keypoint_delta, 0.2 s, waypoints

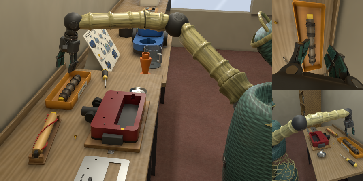R -333 628 1528, -23 97 8, -88 -24 41, 58. Camera 744, 1 44 90, 100 -2 0

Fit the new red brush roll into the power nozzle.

R522496457435495498464466525
